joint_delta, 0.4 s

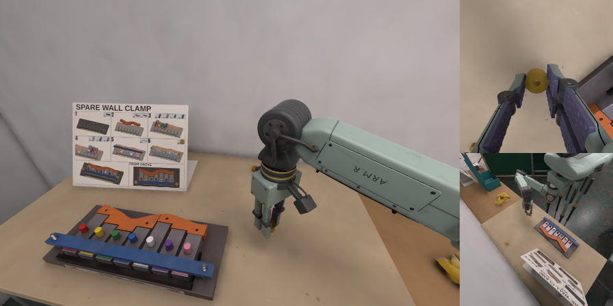R joints 63 105 -61 129 -60 102 -157, 542 33 108, 1 -1 -100, -77 64 -1, 27. Torso joints 582. Base. Camera 241 28 482, 80 27 -54, 32 -95 0

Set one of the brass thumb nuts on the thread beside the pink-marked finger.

R363501561584567488447473 B500500500
